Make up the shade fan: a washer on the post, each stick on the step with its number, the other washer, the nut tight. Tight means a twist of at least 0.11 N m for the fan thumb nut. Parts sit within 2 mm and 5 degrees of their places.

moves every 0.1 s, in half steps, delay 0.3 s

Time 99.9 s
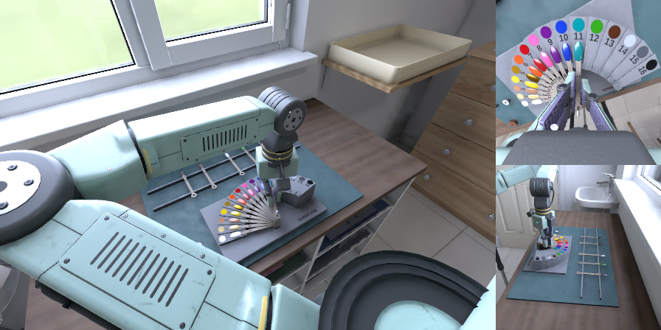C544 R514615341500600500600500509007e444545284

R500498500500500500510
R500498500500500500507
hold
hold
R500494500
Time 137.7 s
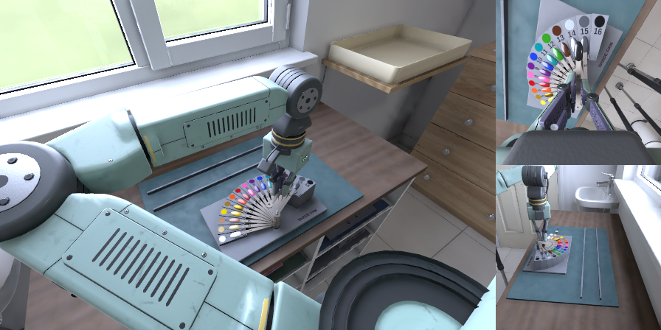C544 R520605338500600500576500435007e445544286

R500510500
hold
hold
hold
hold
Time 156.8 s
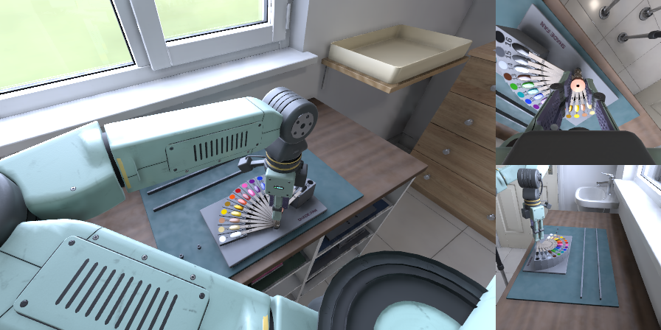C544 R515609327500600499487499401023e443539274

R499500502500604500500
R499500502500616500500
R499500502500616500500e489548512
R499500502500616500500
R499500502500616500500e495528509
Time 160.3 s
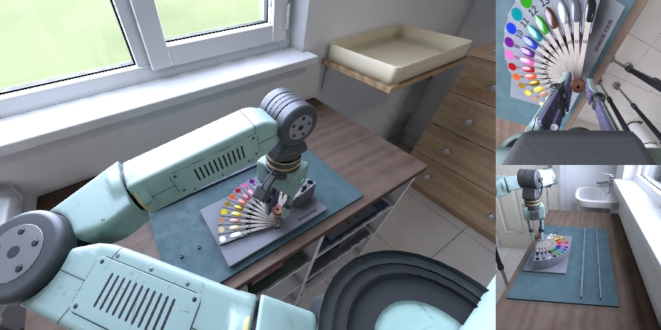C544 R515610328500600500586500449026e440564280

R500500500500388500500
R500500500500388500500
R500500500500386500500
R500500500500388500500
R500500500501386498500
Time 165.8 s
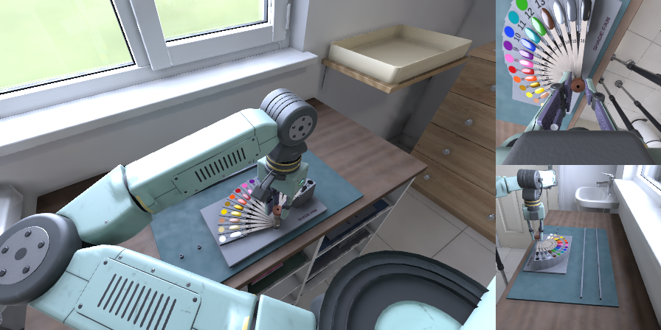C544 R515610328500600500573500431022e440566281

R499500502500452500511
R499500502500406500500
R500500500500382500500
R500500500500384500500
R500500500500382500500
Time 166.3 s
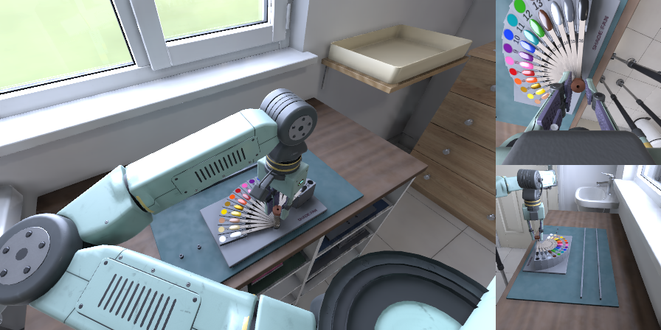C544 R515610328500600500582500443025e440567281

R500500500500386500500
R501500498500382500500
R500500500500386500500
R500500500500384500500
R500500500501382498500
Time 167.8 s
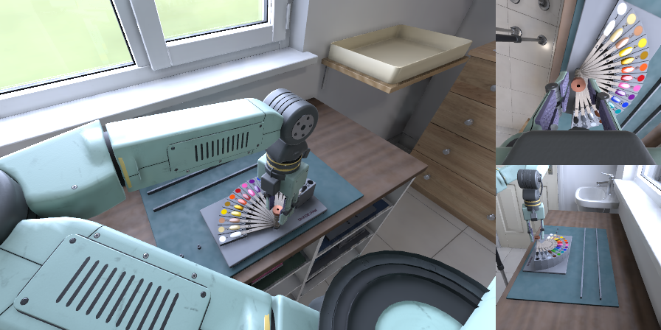C544 R515610328500600500419500559033e443539274

R498500499500384500500e501498498
R500500500500386500500e497508501
R500500500500384500500e499506502
R502500501500384500500e502496501
R500500500500384500500e500500500
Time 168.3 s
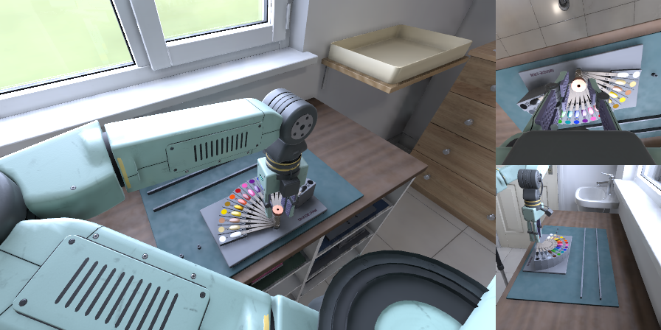C544 R515610328500600500408500460033e443539274

R500500500500400500467e501496498
R500500500500478500500
R500500500500562500500
R500500500500608500500e489548512
R501500503500616500500
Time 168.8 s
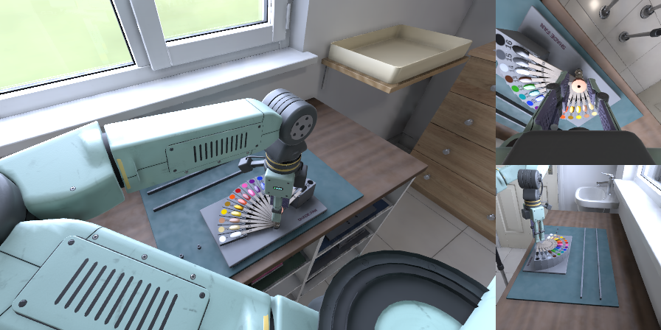C544 R515610328500600500478500402029e443539274

R501500503500620500500
R501500503501620498500
R501500503501618498500
R501500503501618498500
R501500503501618498500e495544509
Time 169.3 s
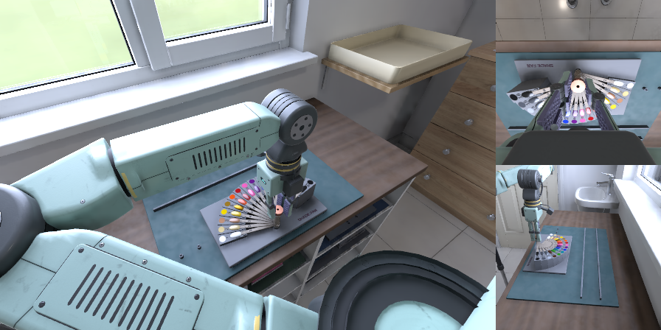C544 R515610327500600499409500459022e441548276

R502500501501618498500
R502500501500620500500
R502500501500618500500
R502500501501618498500e500508500
R502500501501616498500
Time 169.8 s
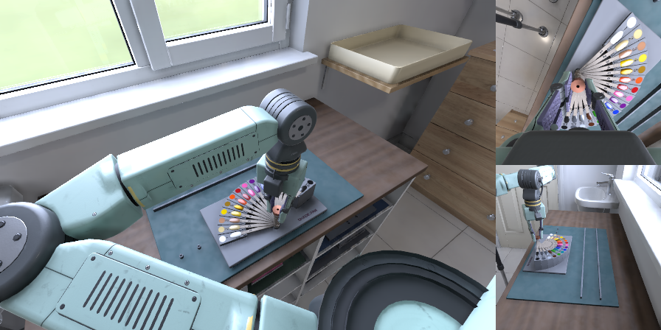C544 R515610328500600500418500558022e440558278

R502500501500616500500e500512504
R502500501500618500500e500494500
R500500500500616500500e498486495
R500500500500618500500
R500500500500616500500e499496497
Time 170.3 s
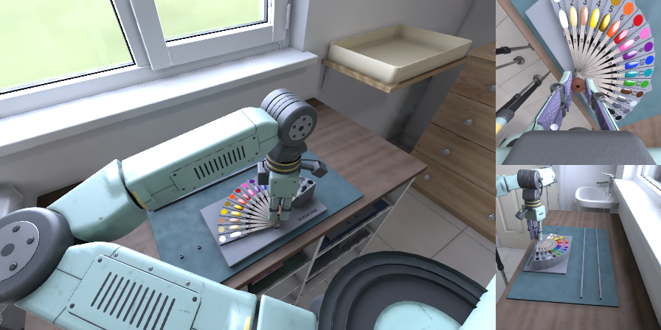C544 R515610328500600500499500600022e440562280

R500500500500618500500e497496496
R500500500500616500500
R500500500500614500500e498504499
R500500500500614500500e499492497
R499500502500616500500
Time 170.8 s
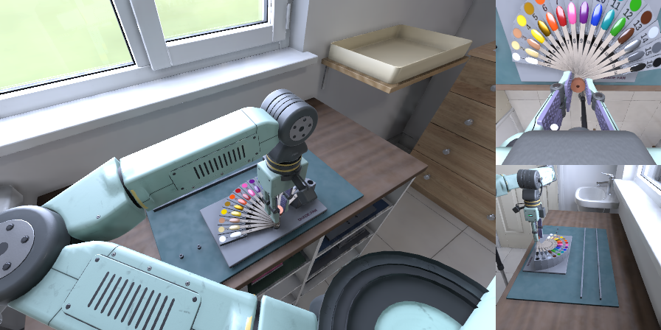C544 R515610328500600500591500542022e440561279

R499500502500616500500
R499500502500608500500
R499500502500572500500
hold
hold
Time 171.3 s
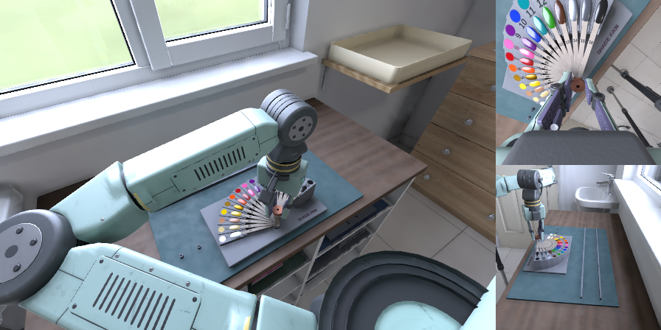C544 R515610327500600500583500444022e440564280

R499500502500500500500
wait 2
R499500502500454500511
R499500502500406500500
R499500502500384500500
R500500500500382500500
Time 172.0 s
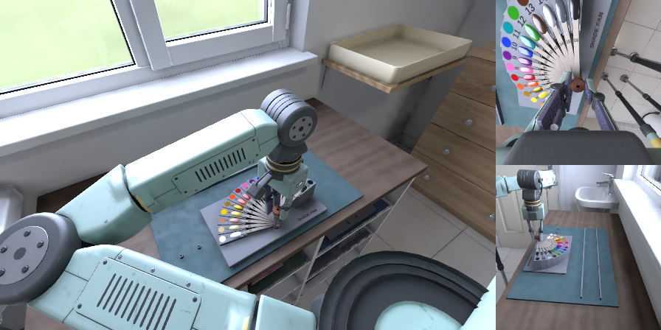C544 R515610327500600500569500427022e440566280

R500500500500384500500
R500500500500386500500
R500498500500384500500
R500498500500384500500
R500500500500382500500
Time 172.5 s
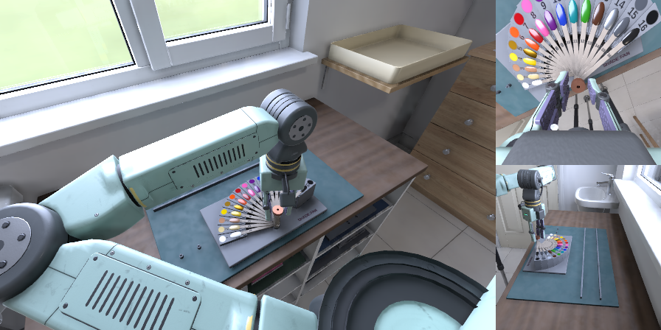C544 R515610328500600500600500502033e440558278

R500500500500386500500
R500500500500384500500
R500500500502384501500
R500500500500384500500
R500500500501382498500
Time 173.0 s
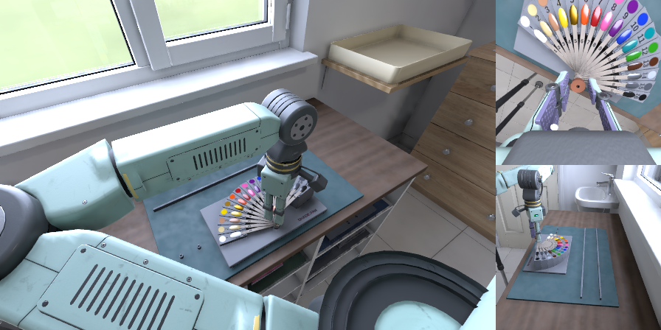C544 R515610328500600499540501592033e441548276

R500500500501384498500e502488492
R500500500500382500500e501494498
R500500500500386500500e498510503
R500498500500384500500e502500501
R501500498500382500500e500502500
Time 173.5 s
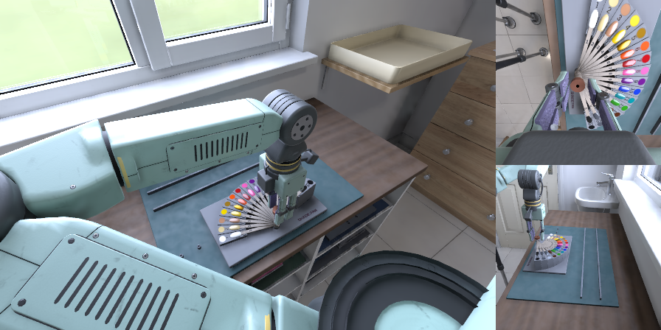C544 R515610328500600500441500581033e443538274

R500500500500384500500e500498500
R500500500500384500500e503494499
R500500500500384500500e501504503
R500500500500382500500
R500500500500384500500e499504502
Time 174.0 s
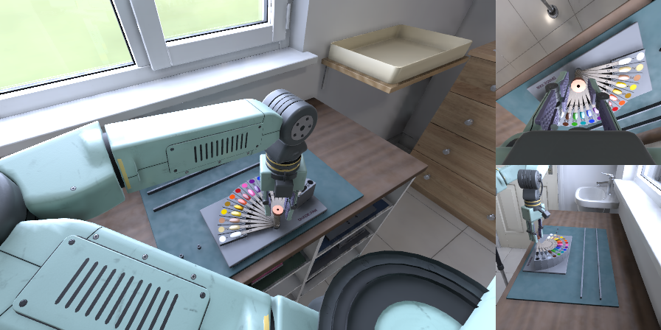C544 R515610328500600500400500490033e443539274

R500500500500384500500e500500500
R500500500500400500467e499504502
R500500500500476500500
R500500500500560500500e491538509
R500500500500606500500
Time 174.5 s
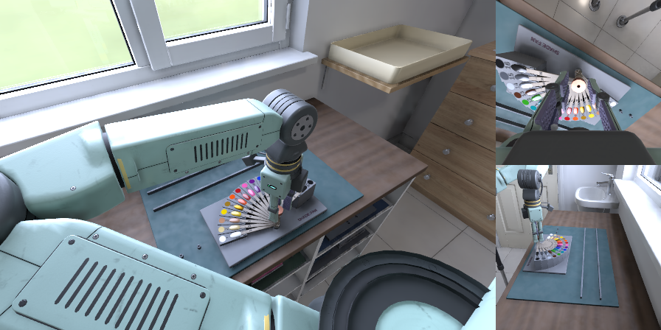C544 R515610328500600500448500414033e443539274

R501500503500616500500
R501500503500618500500
R501500503500616500500
R501500503501618498500e494546510
R501500503501618498500
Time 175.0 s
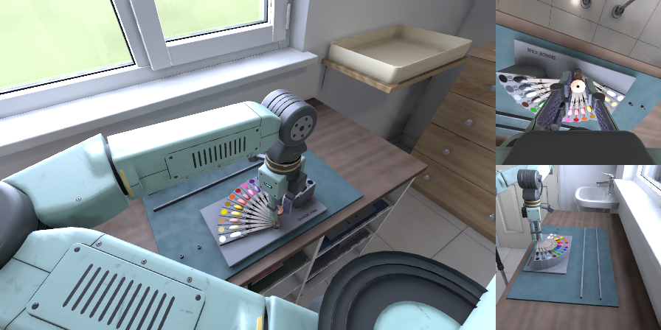C544 R515610327500600500432500426023e441546275

R501500503501618498500
R502500501500616500500
R503500502500616500500
R502500501501618498500
R502500501501618498500e502506501
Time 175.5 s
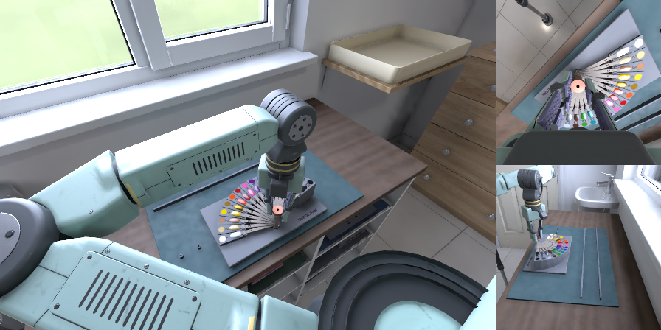C544 R515610327500600500405500531022e440556278

R502500501500616500500
R502500501500618500500
R502500501500618500500e502494501
R502500501500618500500
R502500501500616500500e501506503
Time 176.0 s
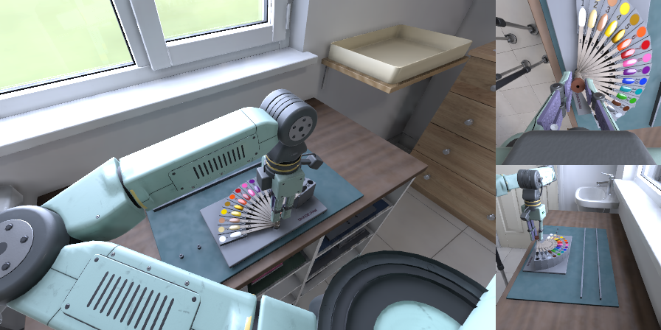C544 R515610328499600500478500597022e440561279

R500500500498618499500e499494497
R500500500500614500500e501492498
R500500500500616500500
R500500500500616500500e500502500
R500500500500618500500e501490498
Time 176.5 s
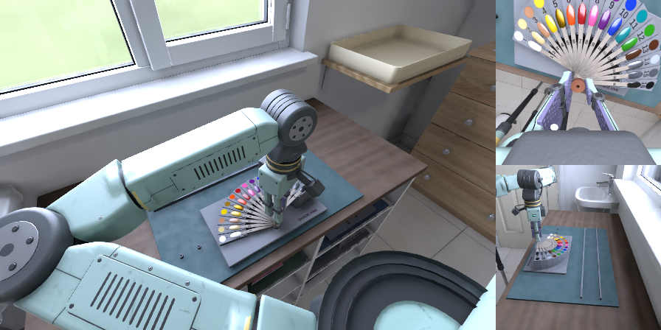C544 R515610328500600500566500575022e440561279

R500500500500618500500
R500500500500618500500
R500500500500608500500
R499500502500572500500
hold
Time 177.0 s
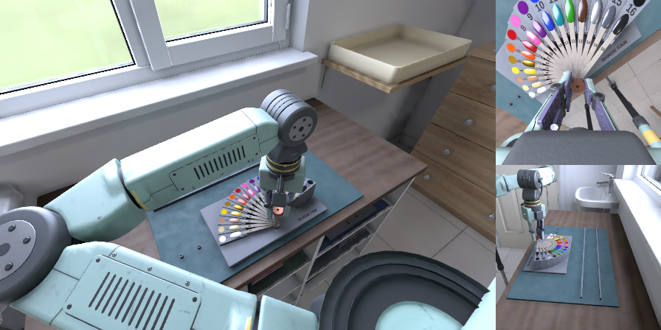C544 R515610328500600500598500481022e440562279

R499500502
R499500502500500500500
hold
hold
R499500502500454500511
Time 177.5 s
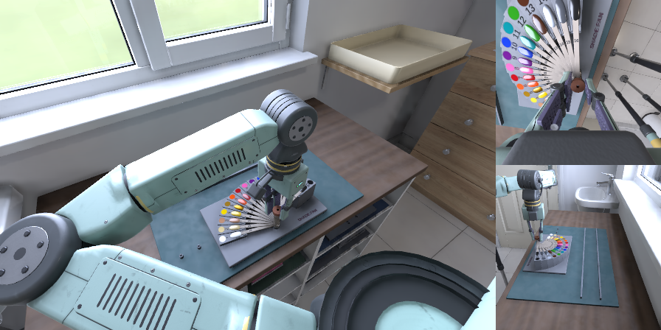C544 R515610328500600500569500427022e440566280

R499500502500408500500
R499500502500386500500
R500500500500384500500
R500500500500384500500
R500500500500386500500
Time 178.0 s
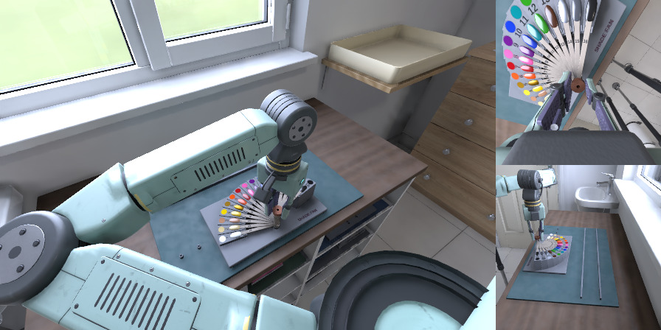C544 R515610328500600500587500451026e440564280

R500500500500388500500
R500500500500386500500
R500500500500386500500
R500500500500386500500
R500500500500388500500
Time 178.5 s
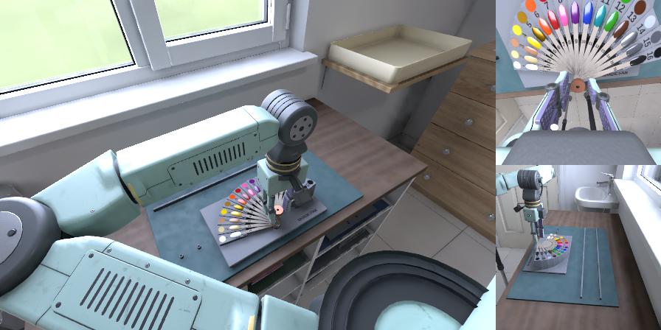C544 R515610328500600500587500548033e440555278

R500498500501384498500
R500498500501386498500
R499500497500386500500
R500500500500386500500e505482496
R500500500500388500500e501494498
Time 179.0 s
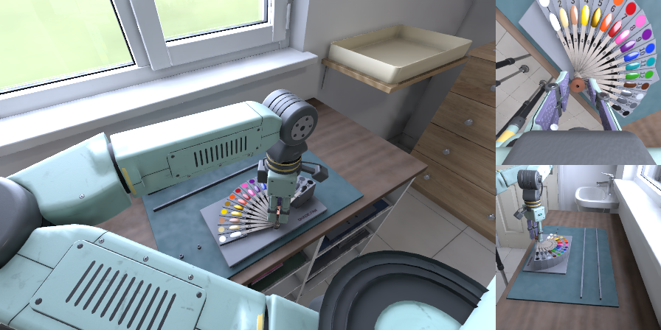C544 R515610328500600500514500599033e442544275

R500500500500386500500e499506502
R500500500500386500500e500502500
R500500500500386500500e501496498
R500500500500384500500e499504502
R500500500500384500500
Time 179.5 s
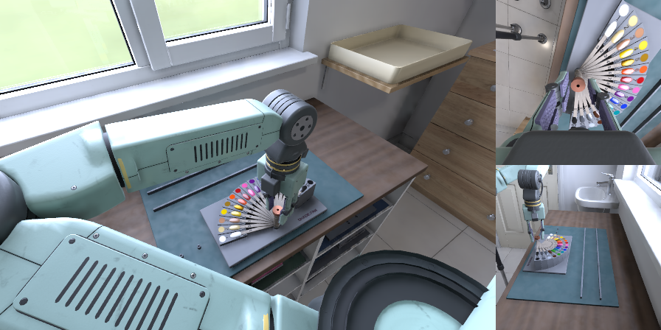C544 R515610328500600500417500556033e443539274

R500500500500388500500e499506502
R500500500500386500500e500500500
R500500500500386500500e503494499
R498500499500384500500e501498498
R500500500500400500467
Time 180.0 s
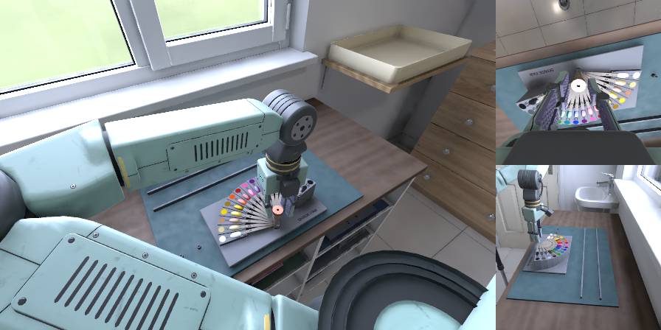C544 R515610328500600500409500459033e443539274

R500500500500476500500
R500500500500558500500e493528508
R500500500500604500500
R502500501500612500500
R502500501500614500500
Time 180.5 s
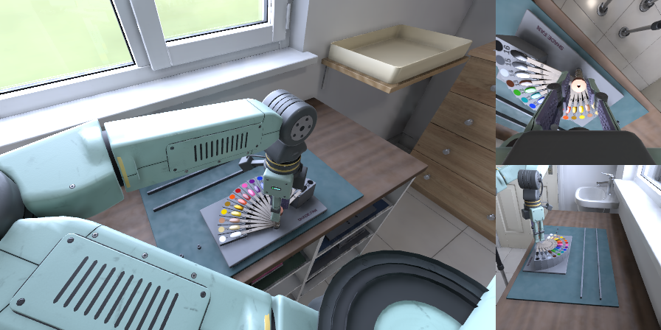C544 R515610328500600500463500407026e443538274

R502500501500616500500e491546511
R500500500500614500500
R500500500500614500500
R500500500500612500500
R500500500500614500500
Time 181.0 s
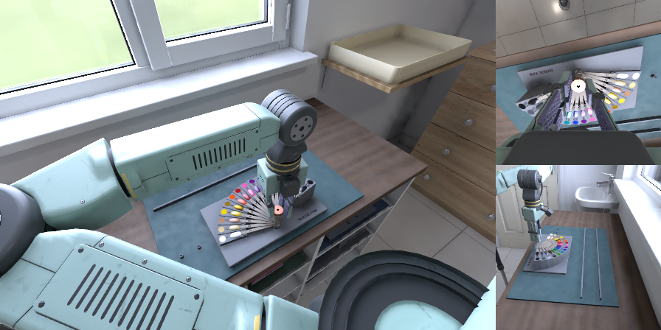C544 R515610328500600500402500478022e441549276

R500500500500614500500e499540511
R500500500500612500500
R500500500500614500500
R500500500500614500500e502498501
R499500502500614500500
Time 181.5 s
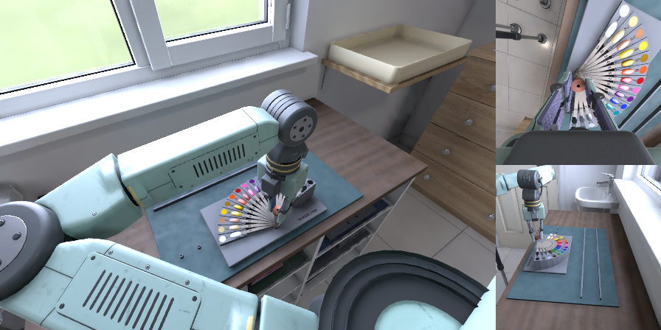C544 R515610328500600500423500564022e440559278

R499500502500614500500
R499500502500612500500e501490498
R499500502500614500500
R501500503500614500500e499504502
R501500503500614500500e500492500
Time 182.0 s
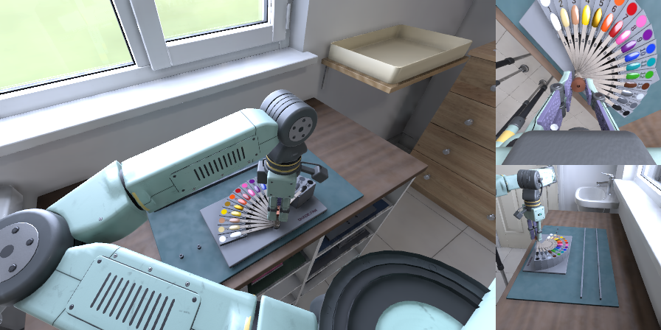C544 R515610328500600500524500597022e440563279

R501500503500614500500e497486496
R501500503500614500500
R501500503500614500500e499504502
R502500501500614500500e497488496
R500500500501614498500
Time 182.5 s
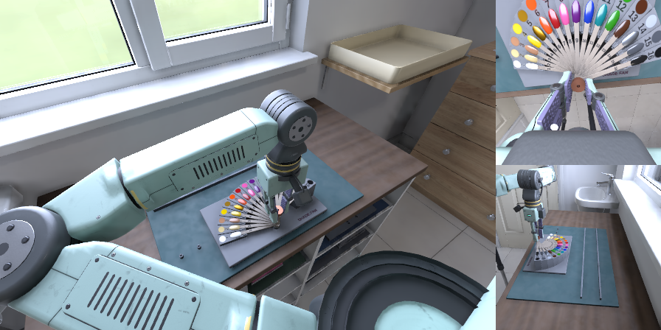C544 R515610328500600500595500531022e440561279

R499500502500610500500
R501500503500572500500
hold
hold
hold
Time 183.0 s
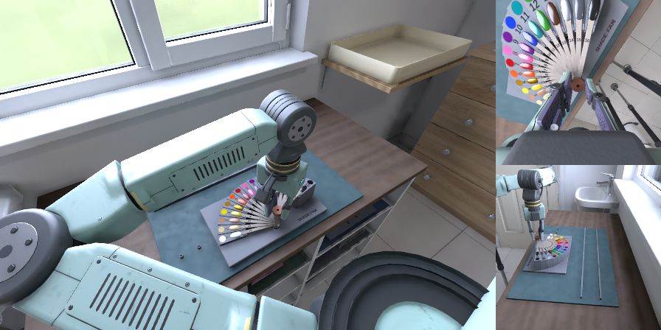C544 R515610327500600499583500445023e440563279

R499500502500502500511
hold
hold
hold
hold
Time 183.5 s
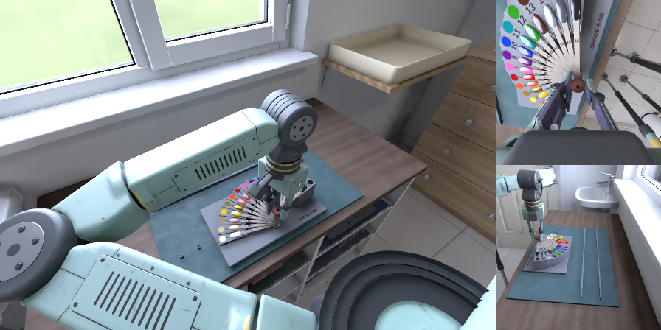C544 R515610328500600499569500428022e440564280

hold
R501494498
R501482498
R500462500
R500440500
R500418500500500500527
